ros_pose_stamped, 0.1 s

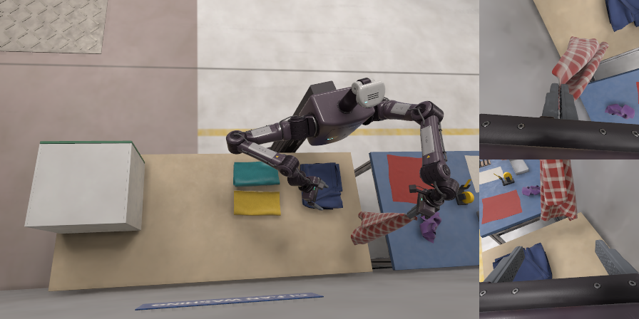R 414 -193 1347, 47 66 -59, 82 -58 0, 105. L 600 72 1523, 27 -15 -95, -66 69 -30, 2. Base. Camera 544 -795 2686, -29 19 -94, 28 95 10
right_pose: {position: {x: 0.4143, y: -0.1932, z: 1.3472}, orientation: {x: -0.792, y: -0.409, z: -0.402, w: 0.209}}
right_gripper: {position: 0.1048}
left_pose: {position: {x: 0.6004, y: 0.0719, z: 1.5232}, orientation: {x: -0.373, y: 0.915, z: -0.124, w: 0.097}}
left_gripper: {position: 0.0024}
base: {forward: 0.0000, left: 0.0000, turn_left: 0.000}

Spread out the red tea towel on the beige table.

right_pose: {position: {x: 0.4174, y: -0.1932, z: 1.3429}, orientation: {x: -0.788, y: -0.414, z: -0.402, w: 0.213}}
left_pose: {position: {x: 0.5987, y: 0.0711, z: 1.5228}, orientation: {x: -0.312, y: 0.938, z: -0.108, w: 0.105}}
left_gripper: {position: 0.0001}
base: {forward: 0.0000, left: 0.0001, turn_left: 0.000}
